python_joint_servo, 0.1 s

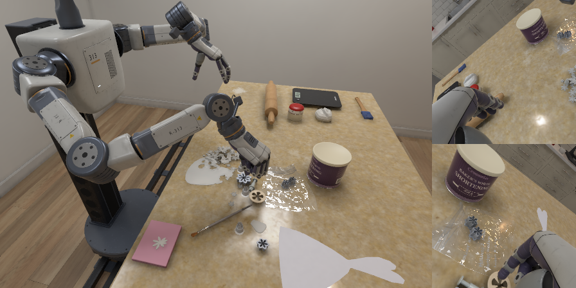R joints 64 32 -50 79 37 -81 42, 710 -239 72, 0 0 -100, 98 -18 0, 8, tips 15 31 125, 15 63 126, 6 44 75, -10 40 66, -22 39 60. L joints 90 31 -68 117 62 -104 76, 507 68 213, 0 0 -100, -100 0 0, 96, tips 15 12 123, 21 -106 124, 4 -106 125, -13 -107 122, -28 -104 102. Torso joints 699. Base. Camera 731 -769 563, -19 78 -60, 97 23 0
right.servo_j([1.123, 0.563, -0.877, 1.378, 0.651, -1.420, 0.740])
right.gripper.move(0.008)
right.move_thumb(0.015, 0.031, 0.125)
right.move_index(0.015, 0.063, 0.126)
right.move_middle(0.006, 0.044, 0.075)
right.move_ring(-0.010, 0.040, 0.066)
right.move_little(-0.022, 0.039, 0.060)
left.servo_j([1.574, 0.536, -1.187, 2.037, 1.085, -1.819, 1.332])
left.gripper.move(0.096)
left.move_thumb(0.015, 0.012, 0.123)
left.move_index(0.021, -0.106, 0.124)
left.move_middle(0.004, -0.106, 0.125)
left.move_ring(-0.013, -0.107, 0.122)
left.move_little(-0.028, -0.104, 0.102)
torso.move(0.699)
base.move(0.000, 0.000, 0.000)

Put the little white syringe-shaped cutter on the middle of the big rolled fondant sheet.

right.servo_j([1.114, 0.555, -0.882, 1.367, 0.641, -1.405, 0.745])
right.move_thumb(0.015, 0.031, 0.124)
right.move_index(0.015, 0.064, 0.126)
right.move_middle(0.006, 0.043, 0.075)
right.move_little(-0.021, 0.039, 0.060)
